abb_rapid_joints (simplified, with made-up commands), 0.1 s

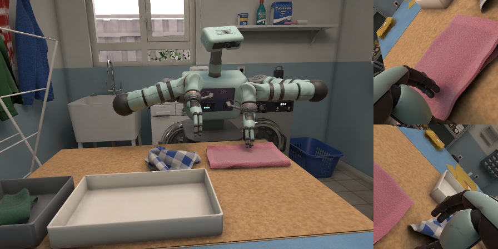R joints 80 61 -44 135 98 -130 129, 500 -148 922, 11 -1 -99, 99 -7 11, 50, tips 13 8 105, 18 71 105, 3 71 105. L joints 96 51 -69 128 96 -110 125, 465 51 860, -10 2 -99, -99 13 10, 50, tips 13 -8 105, 17 -70 105, 4 -71 105. Torso joints 129. Base. Camera 1302 -261 1161, -96 9 -25, 10 100 -2
T_ROB_R: MoveAbsJ [80.2,61.3,-44.0,134.7,98.3,-130.2,128.8], v10, fine, tool0;
T_ROB_R: g_MoveTo 50.3;
T_ROB_R: Set_thumb [12.8,7.9,104.7];
T_ROB_R: Set_index [18.1,70.7,105.1];
T_ROB_R: Set_middle [3.2,71.0,105.3];
T_ROB_L: MoveAbsJ [96.4,51.0,-69.3,127.9,95.5,-110.4,125.2], v10, fine, tool0;
T_ROB_L: g_MoveTo 50.3;
T_ROB_L: Set_thumb [12.8,-7.7,104.6];
T_ROB_L: Set_index [17.4,-70.4,105.2];
T_ROB_L: Set_middle [3.5,-70.9,105.0];
Set_torso [128.6];
Set_base [0.0,0.0,0.0];

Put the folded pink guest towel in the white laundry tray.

T_ROB_R: MoveAbsJ [80.3,61.1,-44.2,134.7,98.3,-130.4,129.1], v10, fine, tool0;
T_ROB_R: g_MoveTo 52.8;
T_ROB_R: Set_thumb [12.8,5.9,104.7];
T_ROB_R: Set_index [18.1,72.7,105.0];
T_ROB_R: Set_middle [3.2,73.0,105.3];
T_ROB_L: MoveAbsJ [96.5,51.2,-69.3,128.1,95.7,-110.5,125.3], v10, fine, tool0;
T_ROB_L: g_MoveTo 52.8;
T_ROB_L: Set_thumb [12.7,-5.7,104.6];
T_ROB_L: Set_index [17.4,-72.4,105.2];
T_ROB_L: Set_middle [3.5,-72.9,105.0];
Set_base [0.1,0.0,0.0];
